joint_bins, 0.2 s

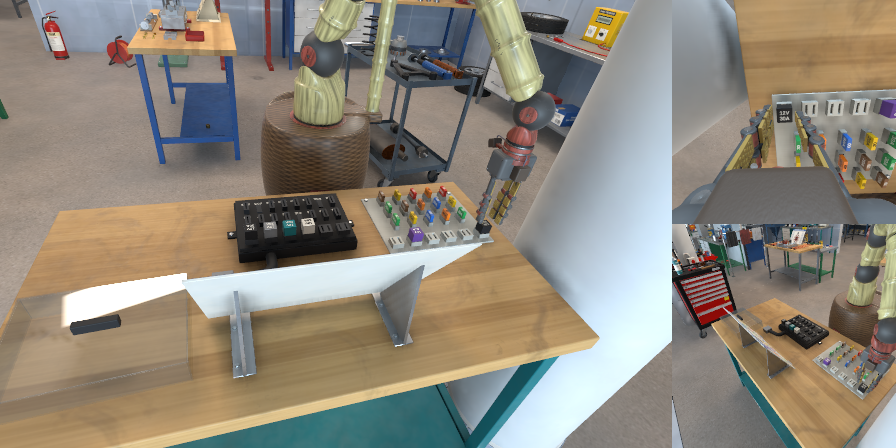R joints -44 25 27 88 0 39 36, 466 415 68, 1 0 -100, 13 -99 0, 36. Torso joints 268. Camera 1174 -133 606, -77 16 -61, 13 99 9

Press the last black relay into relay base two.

128 128 128 128 128 128 128 69 128
